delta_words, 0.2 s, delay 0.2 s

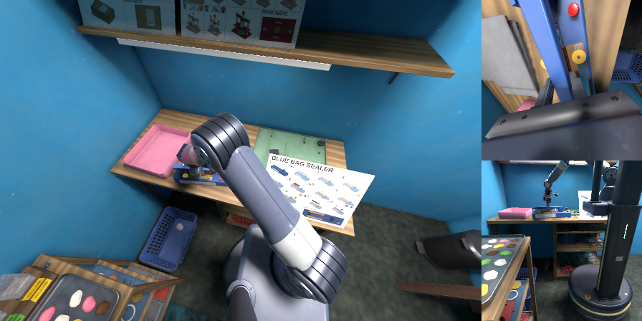R -200 719 435, 2 96 30, -8 30 -95, 34. Base. Head 14 56. Camera 1605, 0 83 56, 100 0 0

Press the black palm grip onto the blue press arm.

R left 1 tipaway 0 open 24 B500500500
